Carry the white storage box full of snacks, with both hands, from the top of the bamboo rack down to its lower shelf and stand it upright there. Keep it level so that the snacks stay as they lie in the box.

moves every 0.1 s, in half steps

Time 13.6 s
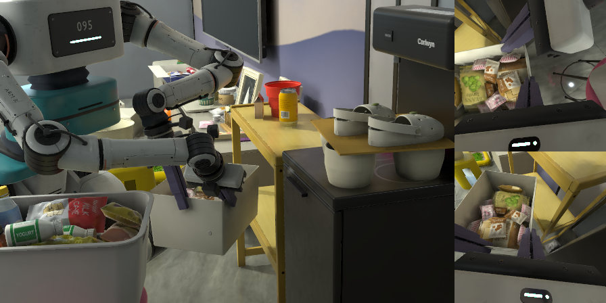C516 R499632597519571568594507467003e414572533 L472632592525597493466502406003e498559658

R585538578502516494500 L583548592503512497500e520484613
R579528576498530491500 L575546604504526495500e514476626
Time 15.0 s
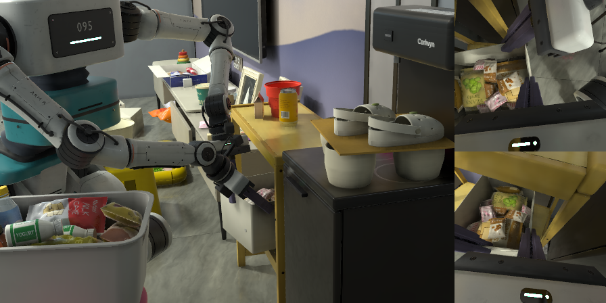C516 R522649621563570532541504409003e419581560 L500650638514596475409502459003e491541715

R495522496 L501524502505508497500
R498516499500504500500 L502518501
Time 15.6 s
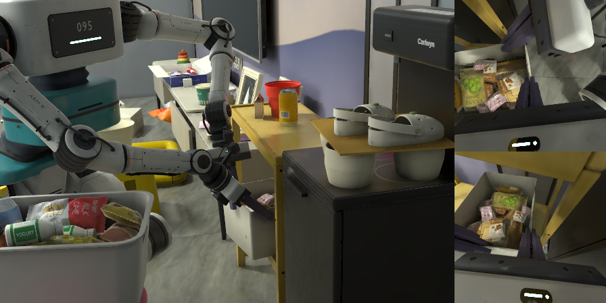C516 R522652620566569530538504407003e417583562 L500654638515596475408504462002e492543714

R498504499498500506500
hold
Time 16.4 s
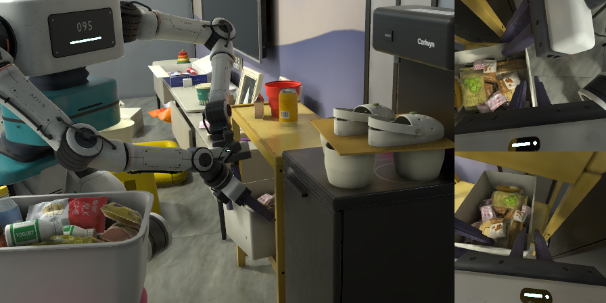C516 R522652620565570530538505407022e417582562 L500653638514596477408505461021e492543713

R495466496 L499466498503488497500
R489450495e498494464 L497456497504478495500
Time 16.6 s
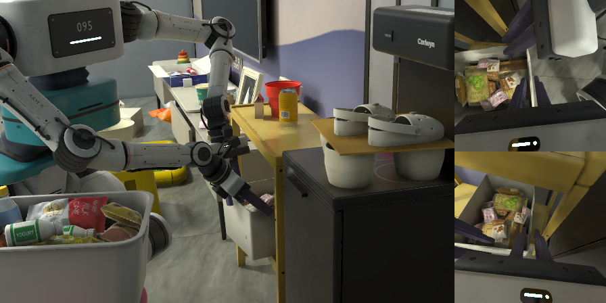C516 R521647620564570530538505407022e417582560 L500649638517596479410506456021e492543714

R483440488 L489458497506472494500
R478440483 L481472494507468492500
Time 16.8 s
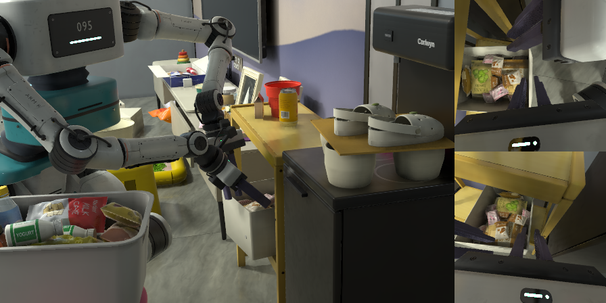C516 R519640618565570530538504407022e416582555 L498645637522596484416510447021e492542714

R471442472 L470486495507468492500e516520461
R464444460 L461496497507468492500
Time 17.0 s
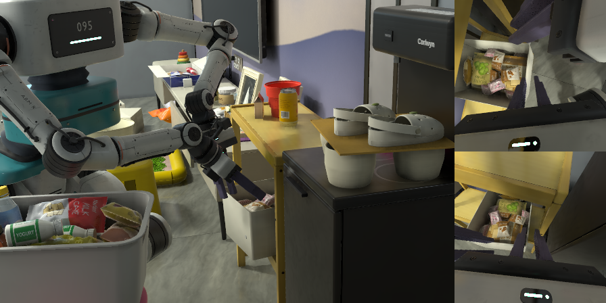C516 R515634615565570530538504407022e415581549 L495643637527596489423514437021e494544710

R461448449 L461514503507470492500
R464452441 L467538511506472494500
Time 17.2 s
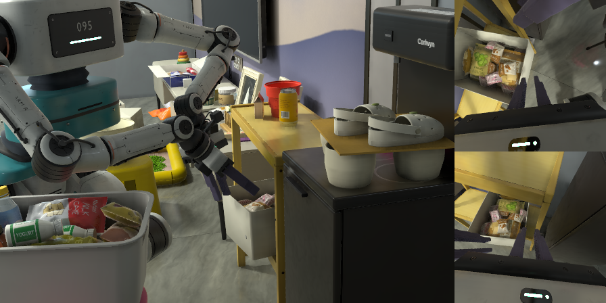C516 R511628609565570529537504407022e411581542 L491646637530595494431518429021e495548705

R470456439 L483550514504478495500
R476460442 L503548511504484495500
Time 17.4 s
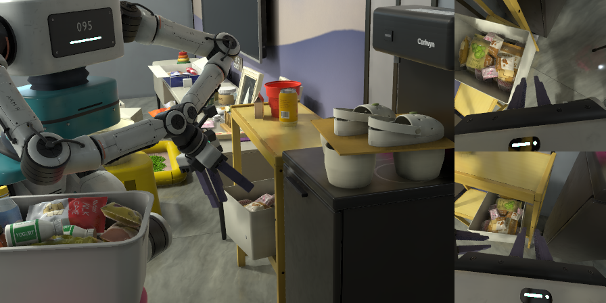C516 R508624603565570530538504407022e408580535 L490652639532595498437520425021e495553702

R482470457 L515534511506490495500
R491484474 L521516513506494495500
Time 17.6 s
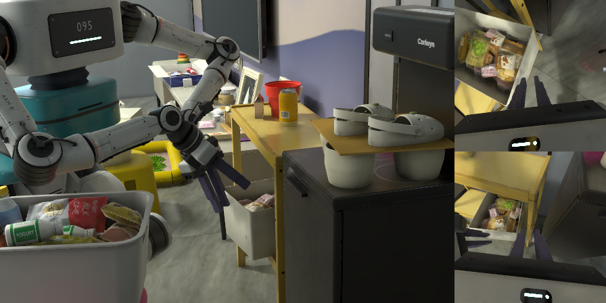C516 R506621598565570530538504407022e406578530 L492655640534594501440523423021e495556700

R495494488 L526506518507498496500
L527502521508498494500
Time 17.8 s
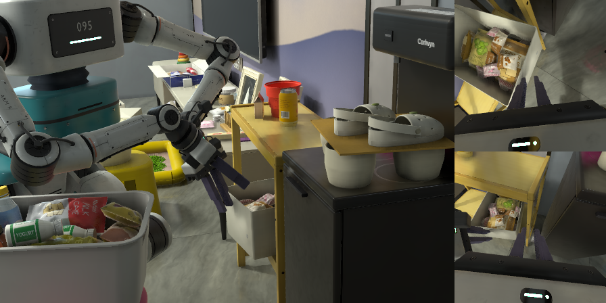C516 R506620598564570530538505407022e405578529 L494655642536593504441526423021e495556700

R501500498 L530502524511496493500
L530502524511498493500e506494494
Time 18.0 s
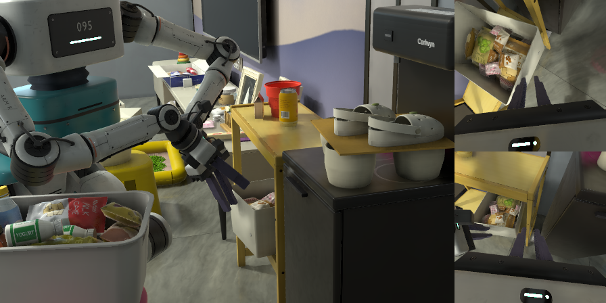C516 R506620598564570530538505407022e405577529 L498655645538592509443531424021e495556700

L531502522510498495500
L528502523510496495500
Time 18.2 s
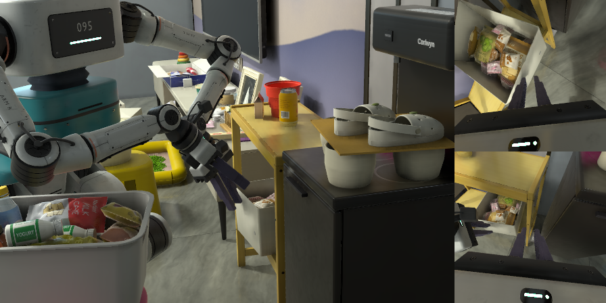C516 R506620597564570530538505407022e405578529 L501655647540591512445535424021e496555699

L523502520508496494500
L517502513506498495500
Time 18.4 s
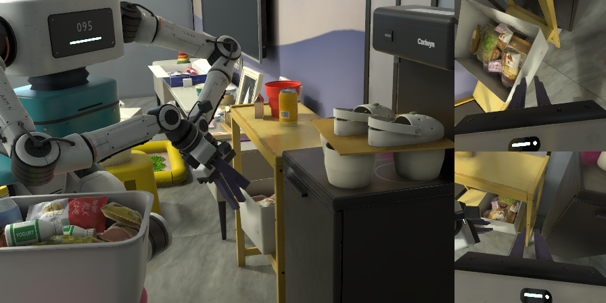C516 R506620598564570530538505407022e405578529 L503656649542590515446538425021e496555699

L510500507505500497500
L503500503502500499500
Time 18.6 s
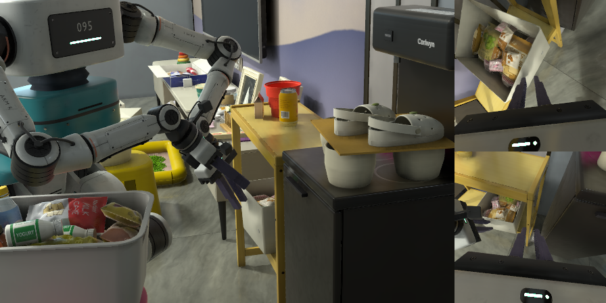C516 R506620598564570530538505407022e405578529 L504656650542589517446539425021e496555699

hold
hold
L486494498
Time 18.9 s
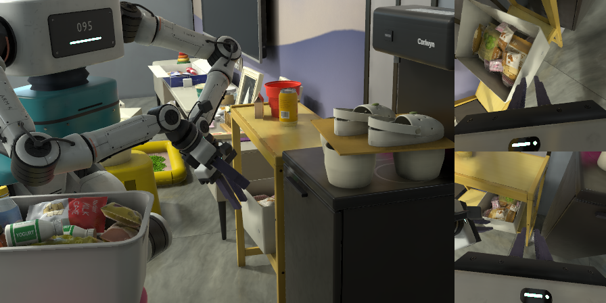C516 R506620598564570530538505407022e405578529 L504656650542589517447539425021e496555698

L470486495
L454470494
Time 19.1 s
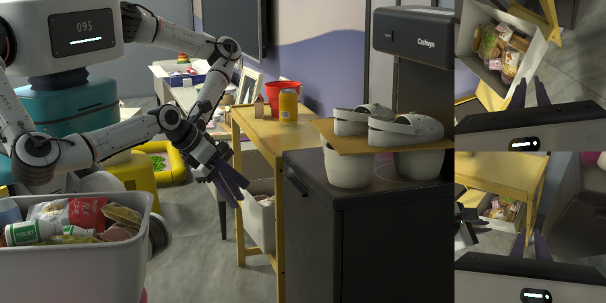C516 R506620598564570530538505407022e405578529 L501654649542589517447539425021e496556698

R500500500500500500522 L444452498500500500522
L447438503
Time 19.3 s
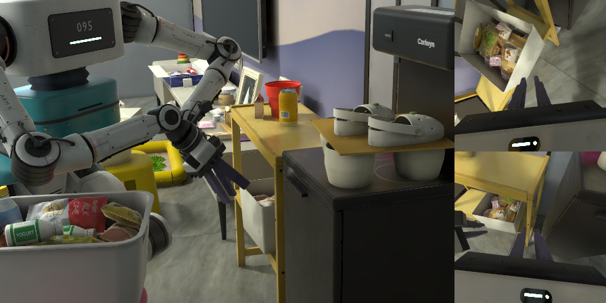C516 R506620598564570530538505407022e405578529 L495649649542589516447539425021e496556698

L457434506
L469446505e506484500
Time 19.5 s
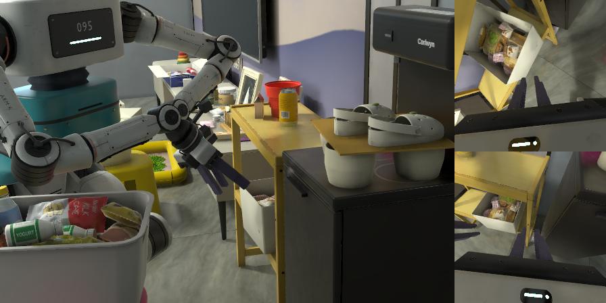C516 R506620598564570530538505407027e405578529 L490642649542589516447539425027e496555699

L482464503
L493484502
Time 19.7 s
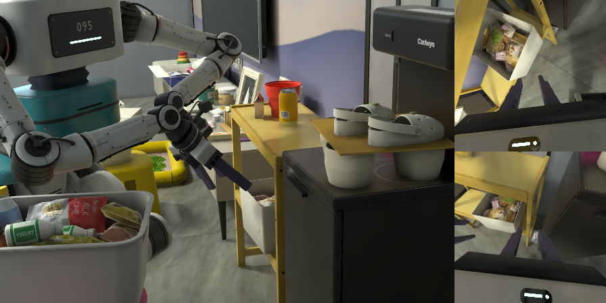C516 R506620598564570530538505407044e405577529 L488637650542589516447539425043e496553699

L498496501
hold
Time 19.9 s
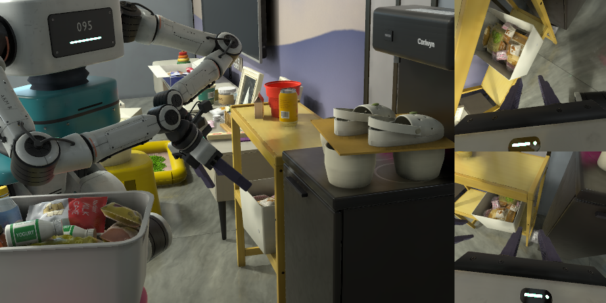C516 R506620598564570530538505407044e405577529 L487637650542589516447539425043e496553699

L500500500
hold
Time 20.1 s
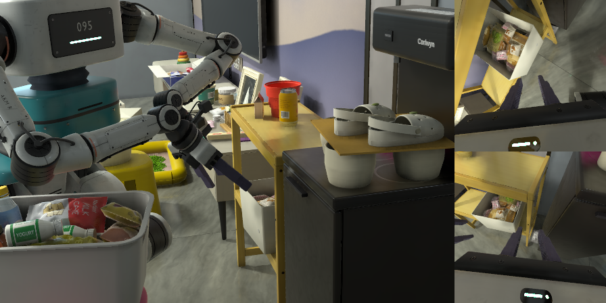C516 R506620598564570530538505407044e405577529 L487637650542589517447539425043e497553699

hold
hold
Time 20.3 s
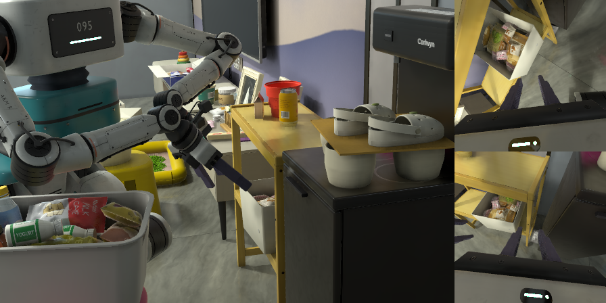C516 R506620598564570530538505407044e405577529 L487637650542589517447539425043e497553699

hold
hold
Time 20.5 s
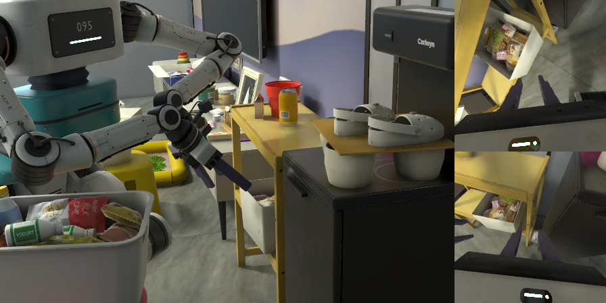C516 R506620598564570530538505407044e405577529 L487637650542589517447539425043e497553699

done
